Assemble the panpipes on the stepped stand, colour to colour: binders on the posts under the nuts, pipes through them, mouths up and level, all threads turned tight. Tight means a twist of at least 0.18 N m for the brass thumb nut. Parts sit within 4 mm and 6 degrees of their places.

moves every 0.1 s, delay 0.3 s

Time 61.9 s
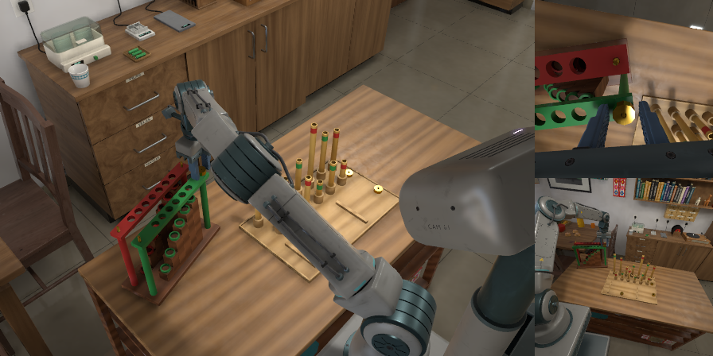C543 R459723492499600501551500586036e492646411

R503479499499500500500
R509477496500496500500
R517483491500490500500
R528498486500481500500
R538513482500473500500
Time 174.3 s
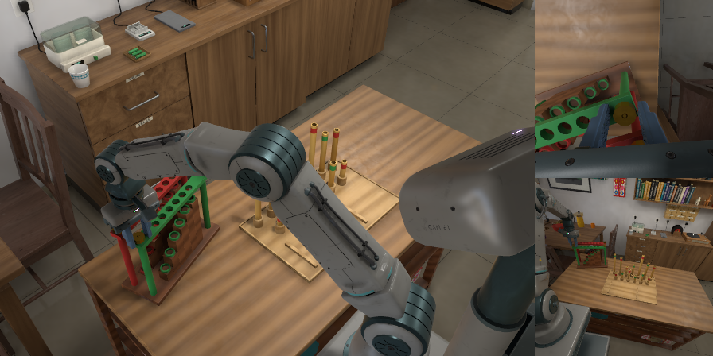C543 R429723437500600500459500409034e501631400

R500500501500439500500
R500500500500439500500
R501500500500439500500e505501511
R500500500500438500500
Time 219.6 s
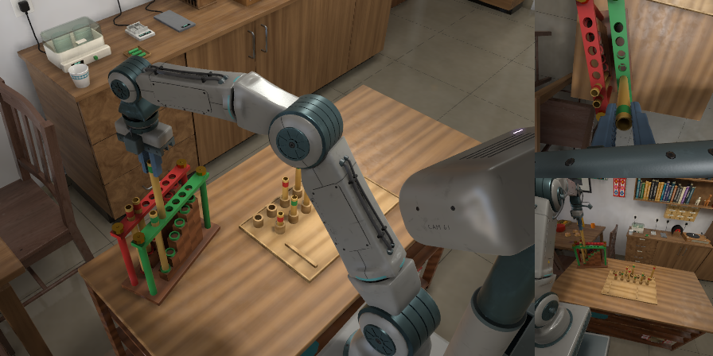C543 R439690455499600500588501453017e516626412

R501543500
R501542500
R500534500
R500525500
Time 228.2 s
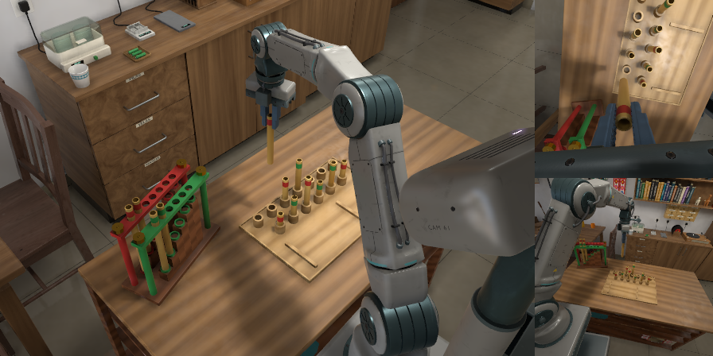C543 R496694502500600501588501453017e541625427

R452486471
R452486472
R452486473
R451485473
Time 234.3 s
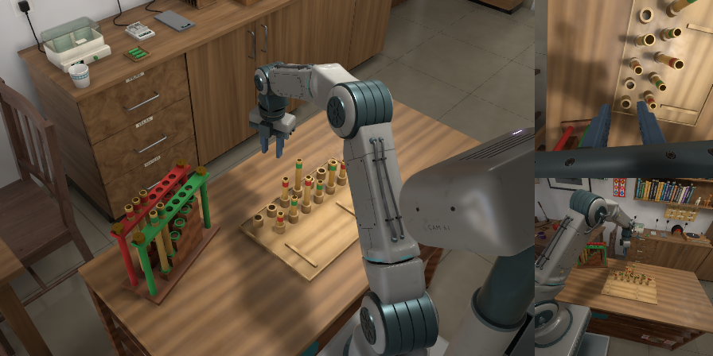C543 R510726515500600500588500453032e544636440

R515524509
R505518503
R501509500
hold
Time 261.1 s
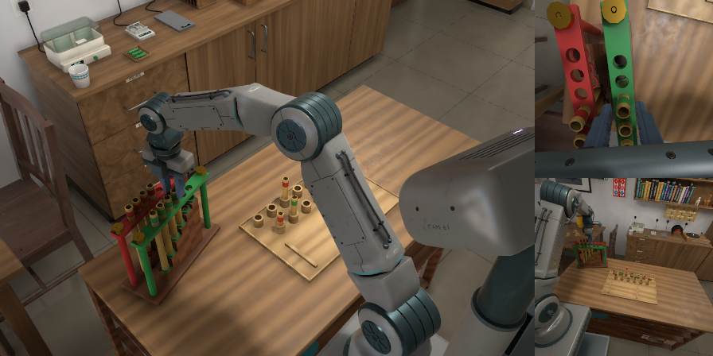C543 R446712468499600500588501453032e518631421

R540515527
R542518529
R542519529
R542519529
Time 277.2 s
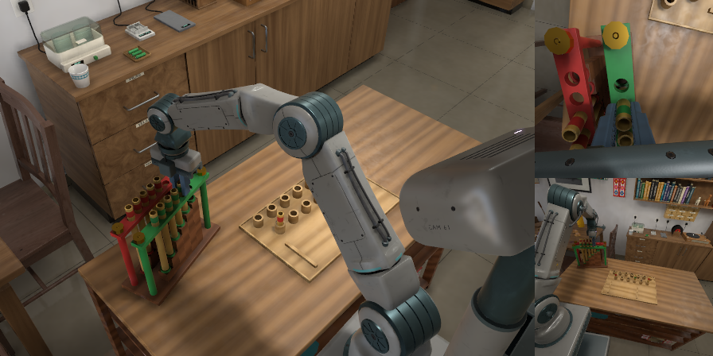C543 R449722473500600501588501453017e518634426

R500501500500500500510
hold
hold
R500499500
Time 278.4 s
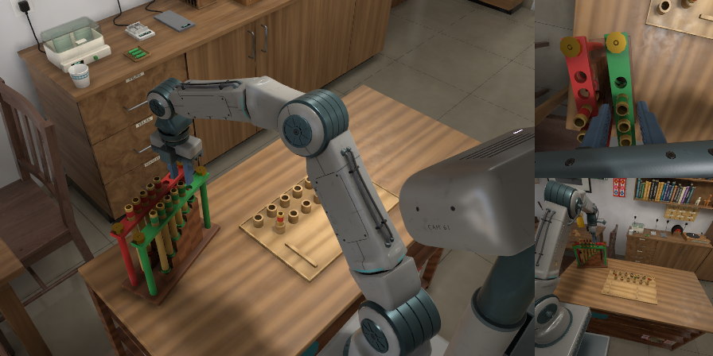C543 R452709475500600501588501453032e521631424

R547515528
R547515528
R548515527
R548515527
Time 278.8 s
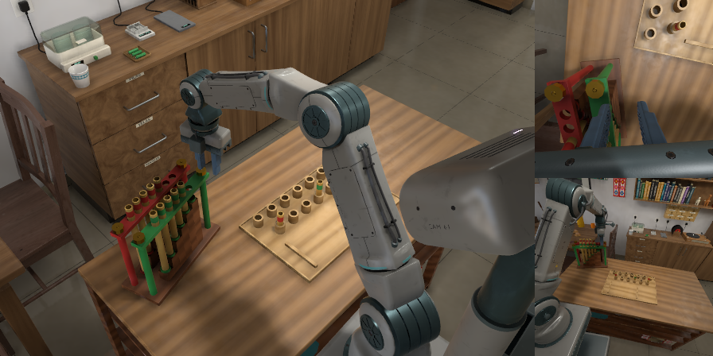C543 R471713486500600501588501453032e531628427

R547515528
R547516528
R547516528
R548515527
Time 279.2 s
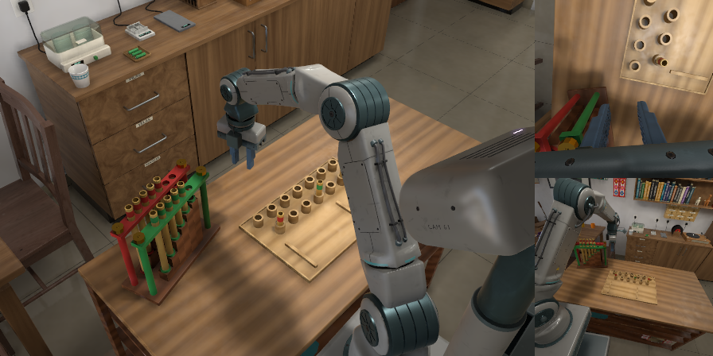C543 R494721499500600501588501453032e539629431

R548515527500500500500
R547515528
R547516528
R547515528
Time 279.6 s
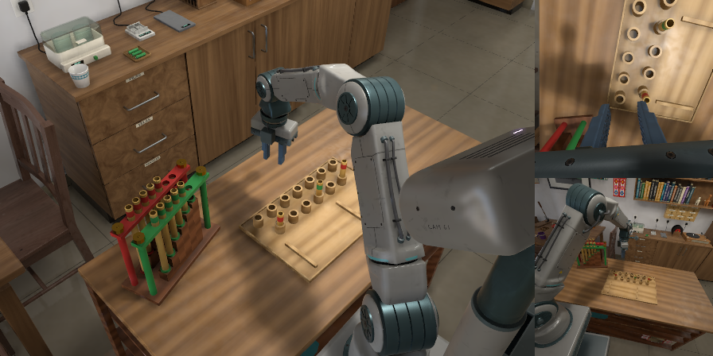C543 R514727511500600501588501453032e547632437

R547515527
R547515527
R548516528
R548516528
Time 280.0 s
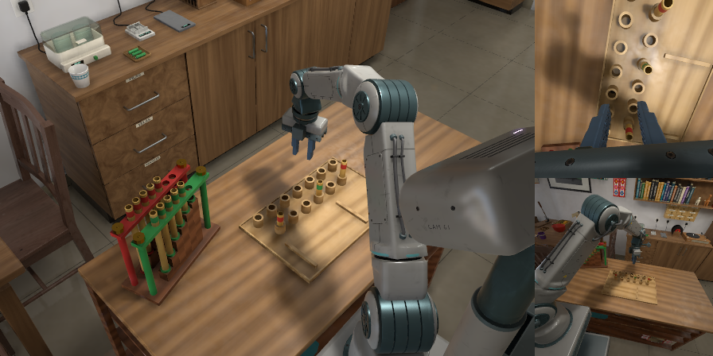C543 R534734522500600501588500453032e556639444

R545518526500500500500
R541522524
R530525518
R516526510
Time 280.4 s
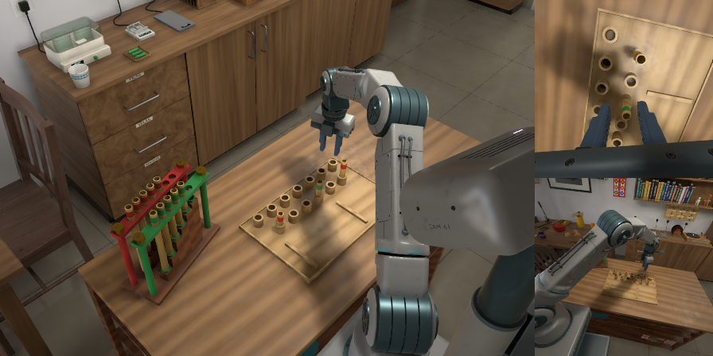C543 R551740532500600500588500453032e564648452

R505520503
R501510500
hold
hold
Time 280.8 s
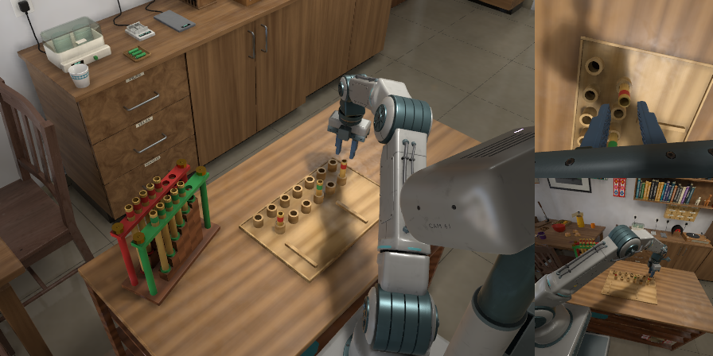C543 R560750538500600500588500453032e568657457

hold
hold
R500508499
R500517499
R500523499
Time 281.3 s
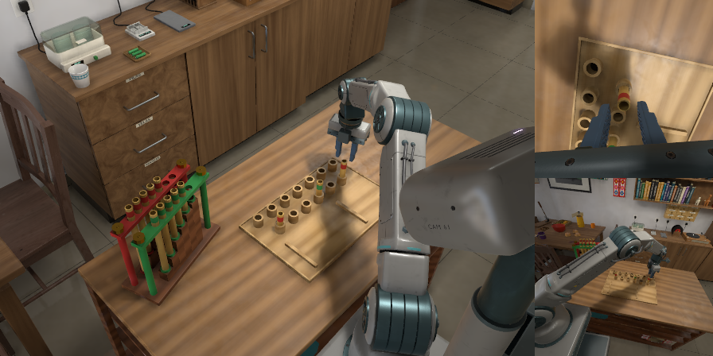C543 R560751538500600501588500453032e568657457

R499522500
R500517500
R500511500
hold
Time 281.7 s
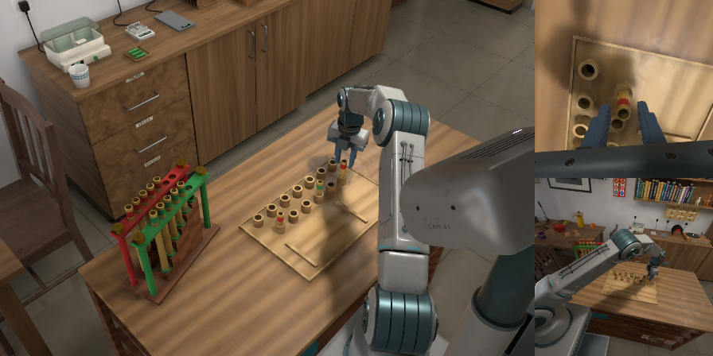C543 R560759537500600501588500453032e568661459

R500501500
R500500500500500500479
hold
hold
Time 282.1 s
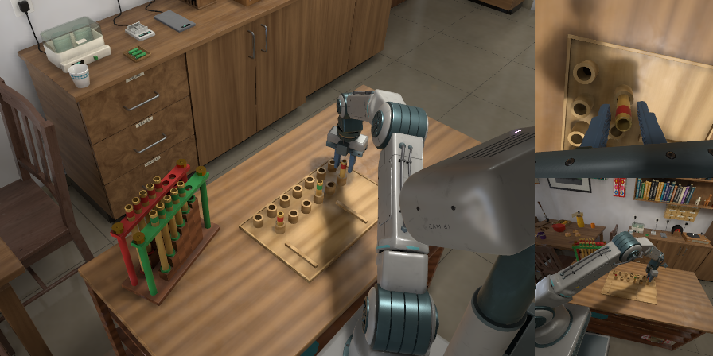C543 R560762537500600501588500453032e568662459

hold
R500498500
R500487500500500500494
R499474500
R497460498
R492453496
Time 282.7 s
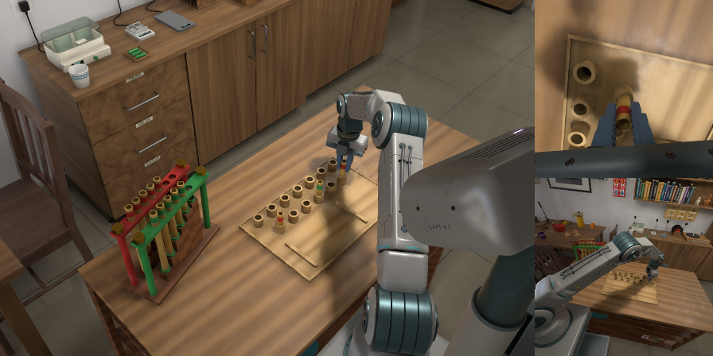C543 R560761537500600500588500453017e568662459

R481452491
R468458486
R458467481
R452476479
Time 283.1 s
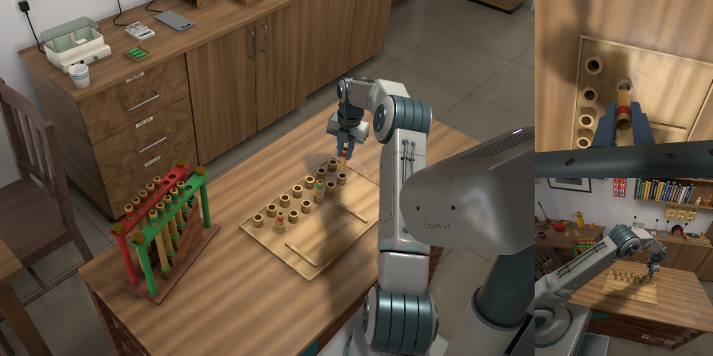C543 R556742536500600501588501453017e567652454

R450480478
R450481478
R450480478
R450480478
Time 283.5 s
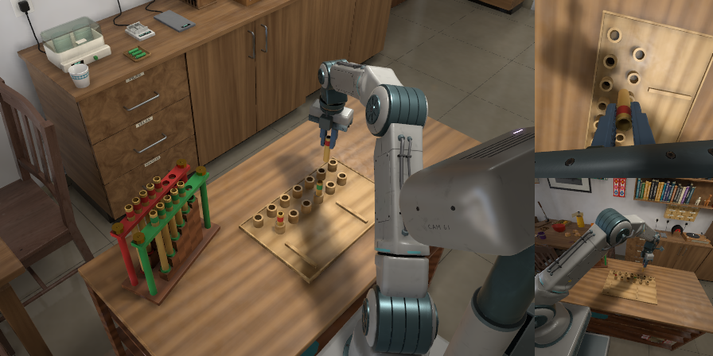C543 R540731528500600501588500453017e558642447

R450480478
R450481478
R450481478
R450481478
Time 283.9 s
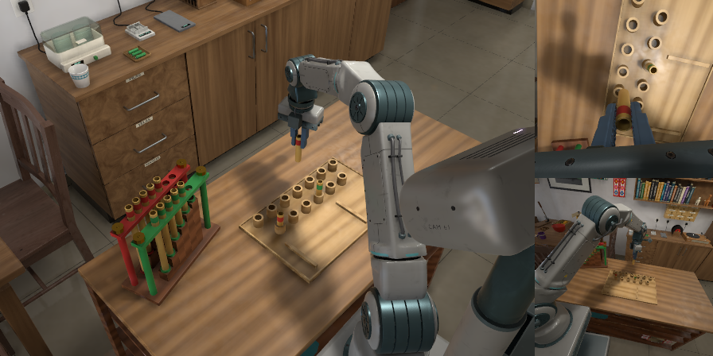C543 R518723519500600501588500453017e549636441

R450480478
R450481478
R450481478
R450481478
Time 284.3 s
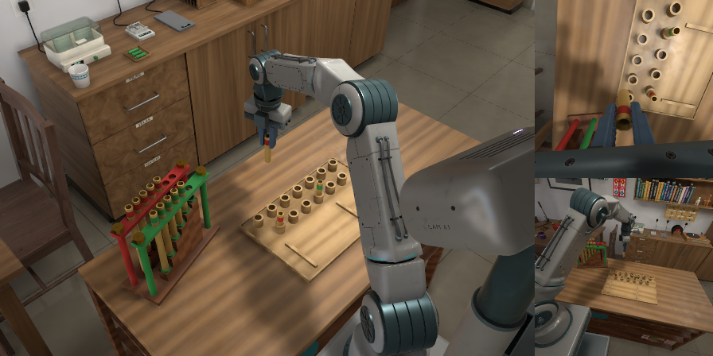C543 R497715510500600501588500453017e540633436

R450480478
R450481478
R451481478
R451481478
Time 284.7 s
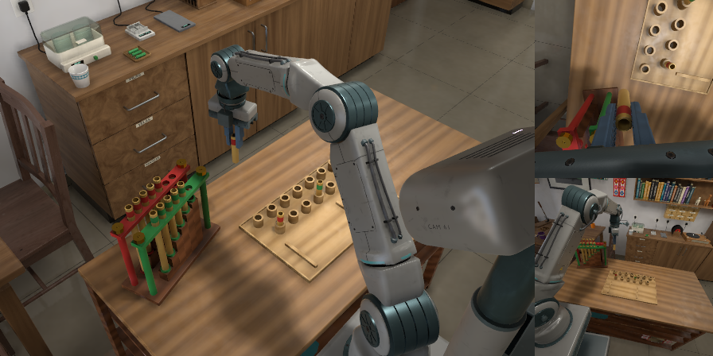C543 R476706500500600500588500453017e530634433

R450482478
R451487479
R458503482
R468519486
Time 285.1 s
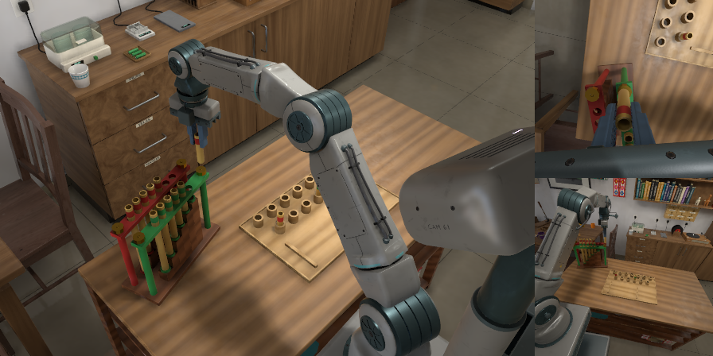C543 R455698491500600500588500453017e517639431

R482527492
R493525497
R500516499
hold
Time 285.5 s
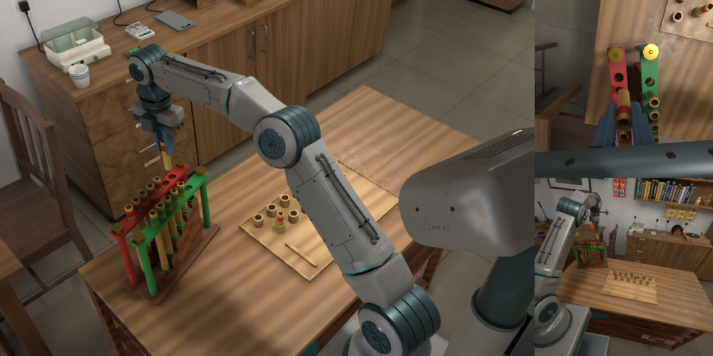C543 R438701484500600500588500453017e508645430

R500500500
hold
hold
R500504500
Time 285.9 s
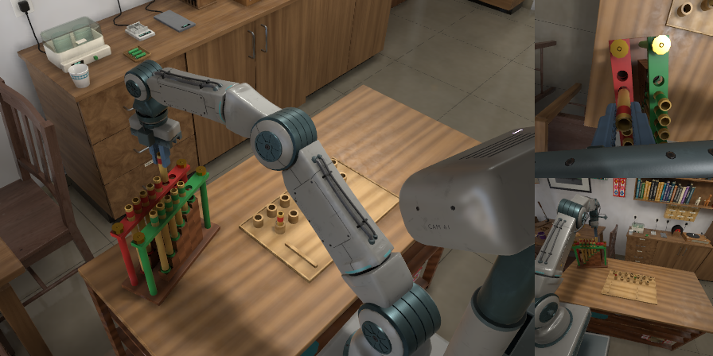C543 R437707483499600500588501453017e508645430

R501509500
R501515501
R500519501
R500524500
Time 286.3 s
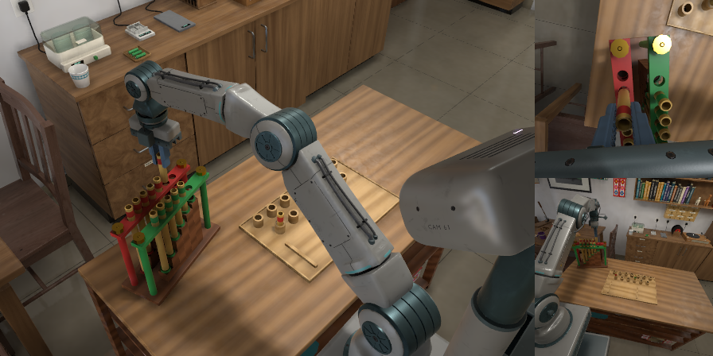C543 R437709483500600500588501453017e508646430

R500526499
R500521500
R500514500
R500507500
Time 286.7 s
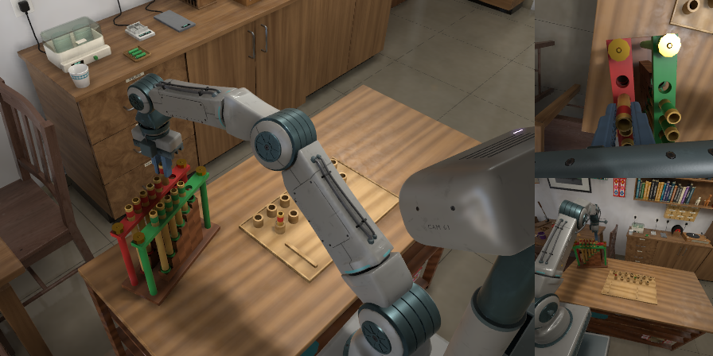C543 R438719483500600500588500453017e508647432

hold
R500500500
hold
R500500500500500500510
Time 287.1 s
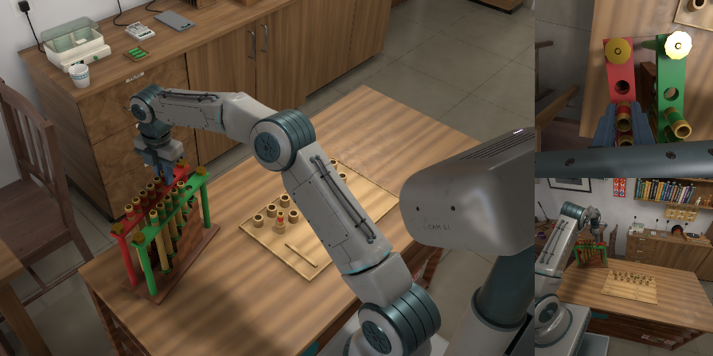C543 R438722484500600500588500453016e507648432

hold
hold
hold
R500498500
R500489500
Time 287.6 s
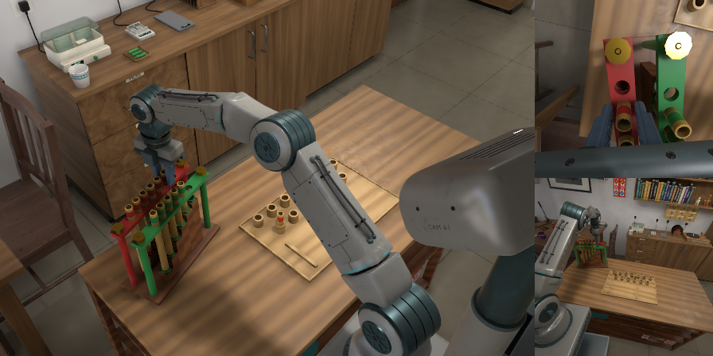C543 R438722484500600500588500453026e507648432

R501477500500500500506
R505468501
R511468504
R525482509
R538499513
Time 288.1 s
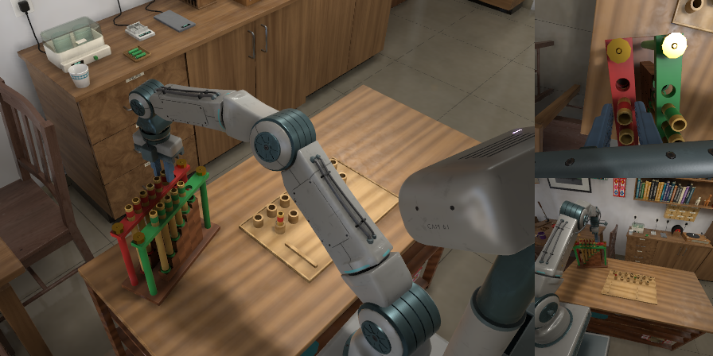C543 R438716484500600500588501453032e508646431

R547510516
R549514516
R550516516
R551516517
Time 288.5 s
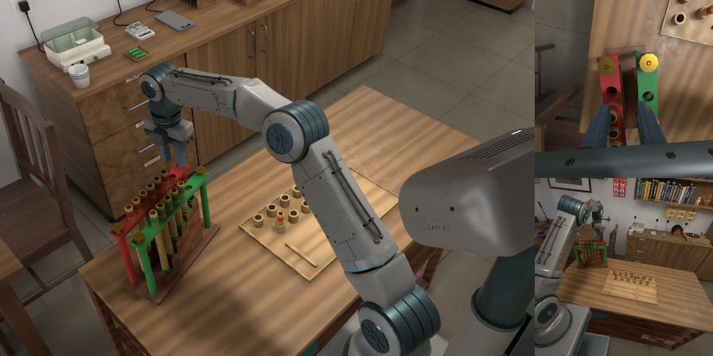C543 R452711489500600500588501453032e518639431

R551515517
R550515517
R550516517
R550516517
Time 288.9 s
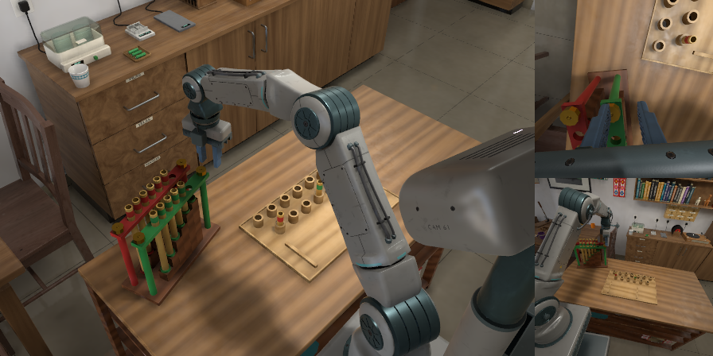C543 R471717495499600500588501453032e530634433

R551515517
R551515517
R550516517
R550516517
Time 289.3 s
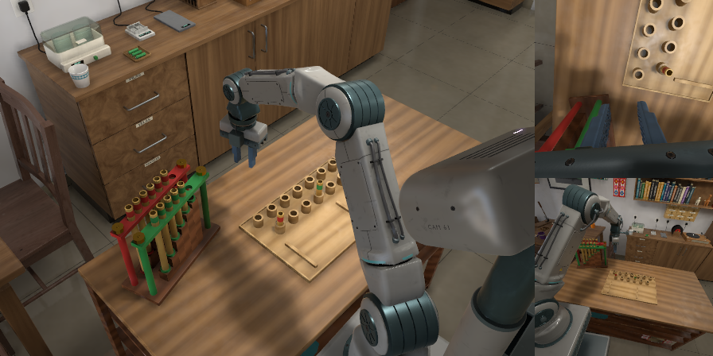C543 R495724503500600500588501453032e540632435

R550516517
R551516517
R550518517
R547522516
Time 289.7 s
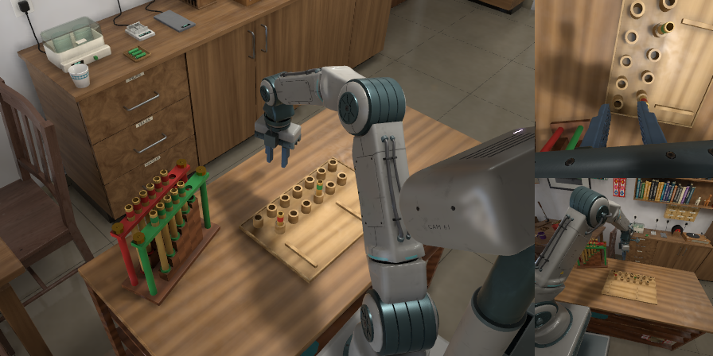C543 R517731510500600500588500453032e550633439

R538531513
R528539509
R515537506
R506528503
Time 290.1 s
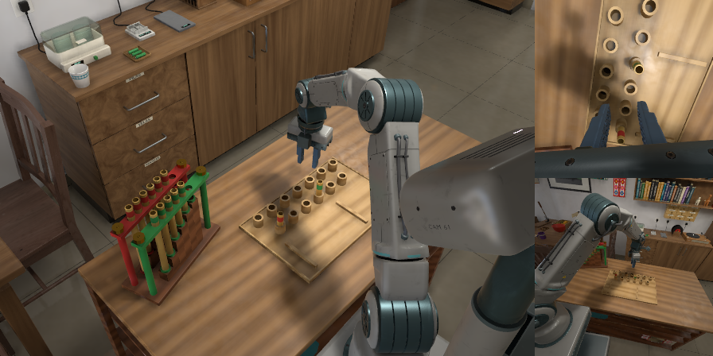C543 R536741517500600500588500453032e558638444

R501514500
hold
hold
R500500500
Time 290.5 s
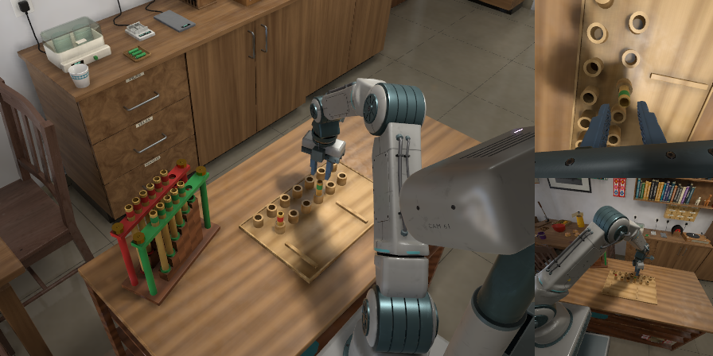C543 R540753518500600500588500453032e560644449

R499502500
R500509500
R500517499
R500522499
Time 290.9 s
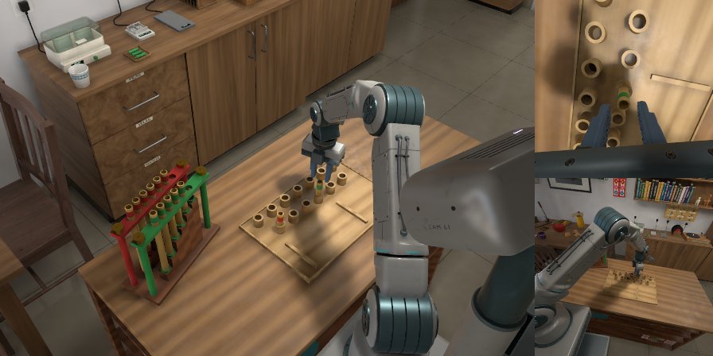C543 R540753518500600500588500453032e560644449

R500522500
R500517500
R500511500
hold
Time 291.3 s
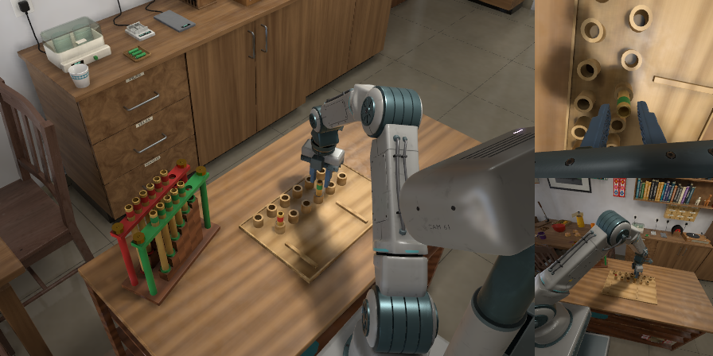C543 R540761518500600500588500453032e559648452

hold
R500500500500500500479
hold
hold
